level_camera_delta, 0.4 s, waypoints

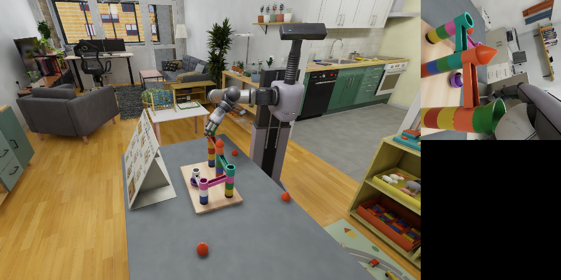R 3 427 829, -37 92 11, -46 -8 -88, 65, tips 12 1 104, 20 80 105, 5 78 105, -8 35 51. Base. Camera 636, 0 49 87, 100 0 0

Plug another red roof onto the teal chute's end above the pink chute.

R522464492500500498503t501498500i500501500m500502500r500499504 B500500500
